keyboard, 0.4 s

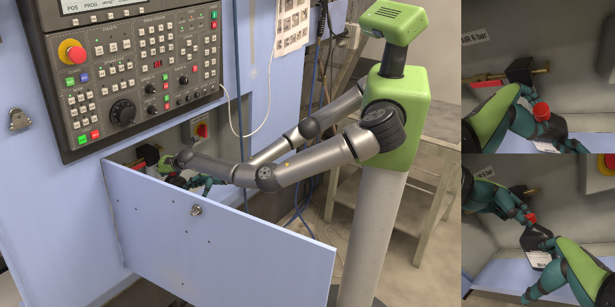R -165 932 1236, -66 58 -48, -65 -11 76, 96, tips 15 -12 123, 21 106 124, 4 106 125, -13 107 122, -28 104 102. L -251 848 1277, 1 88 48, 92 17 -34, 37, tips 16 -22 124, 24 -76 126, 6 -72 125, -10 -42 56, -22 -42 51. Camera 1069, -1 51 86, 100 1 0

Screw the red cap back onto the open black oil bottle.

R> middle 0 1 0 L> d1 f1 w1 q18 z14 thumb -1 7 0 index 0 -4 -1 middle 0 -8 0 ring 0 1 6 little 1 3 4
